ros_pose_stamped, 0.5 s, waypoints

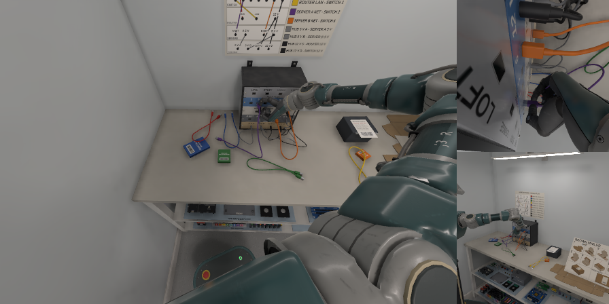R 601 -363 172, 81 57 -9, -16 6 -99, 0, tips 16 36 106, 19 56 109, 7 45 63, -10 43 56, -22 42 51. Base. Camera 118 -32 633, 53 -21 -82, -37 -93 0
pose: {position: {x: 0.6009, y: -0.3631, z: 0.1722}, orientation: {x: -0.631, y: 0.386, z: -0.268, w: 0.618}}
gripper: {position: 0.0000}
thumb: {thumb_x: 0.0161, thumb_y: 0.0355, thumb_z: 0.1063}
index: {index_x: 0.0190, index_y: 0.0557, index_z: 0.1087}
middle: {middle_x: 0.0065, middle_y: 0.0453, middle_z: 0.0626}
ring: {ring_x: -0.0097, ring_y: 0.0434, ring_z: 0.0556}
little: {little_x: -0.0218, little_y: 0.0415, little_z: 0.0512}
base: {forward: 0.0000, left: 0.0000, turn_left: 0.000}

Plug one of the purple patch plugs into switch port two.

pose: {position: {x: 0.6084, y: -0.3646, z: 0.1722}, orientation: {x: -0.626, y: 0.401, z: -0.271, w: 0.611}}
thumb: {thumb_x: 0.0210, thumb_y: 0.0592, thumb_z: 0.0896}
index: {index_x: 0.0248, index_y: 0.0316, index_z: 0.0887}
middle: {middle_x: 0.0066, middle_y: 0.0446, middle_z: 0.0624}
ring: {ring_x: -0.0099, ring_y: 0.0428, ring_z: 0.0558}
little: {little_x: -0.0215, little_y: 0.0415, little_z: 0.0512}
base: {forward: 0.0000, left: -0.0001, turn_left: 0.000}
